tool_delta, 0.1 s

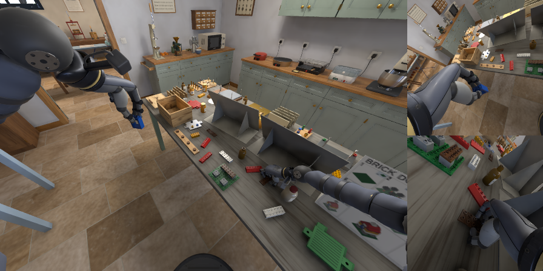R 360 714 393, 0 100 0, -52 1 85, 15, tips 17 25 107, 18 67 107, 7 43 69, -10 40 61, -21 40 55. L -203 229 330, 0 100 1, -14 1 -99, 10, tips 15 -33 124, 24 -58 126, 6 -59 125, -10 -43 56, -22 -42 51. Base. Head 0 43. Camera 710, 0 68 73, 100 0 0

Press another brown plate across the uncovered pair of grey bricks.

R501501488500500504485t501509497i502490496m500500497r500500497l500500498 L500499500500500500490t503480493i498512495m500508496r500500500l500500500 B500500500 E501500
